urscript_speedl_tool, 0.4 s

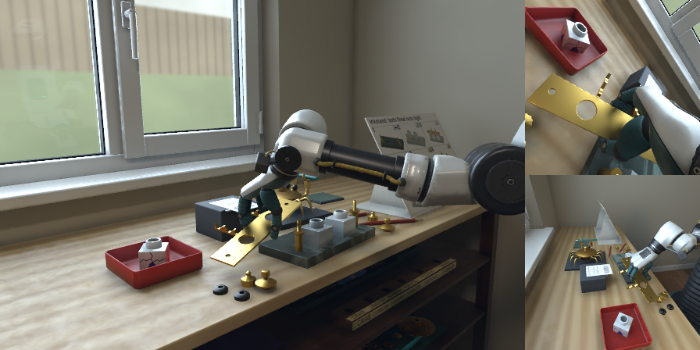R -4 255 796, 9 99 10, -80 1 61, 34, tips 15 21 124, 24 74 125, 6 67 124, -10 41 57, -21 41 51. Base. Camera 317, 0 18 98, 100 2 0

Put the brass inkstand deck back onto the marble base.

speedl(in_tool([-0.023, -0.006, -0.078, 0.03, 0.07, 0.03]), a=5)
rq_move(203)
set_thumb([0.000, 0.000, 0.000])
set_index([0.000, 0.000, 0.000])
set_middle([0.000, 0.000, 0.000])
set_ring([0.000, 0.000, 0.000])
set_little([0.000, 0.000, 0.000])
set_base([0.000, 0.000, 0.000])
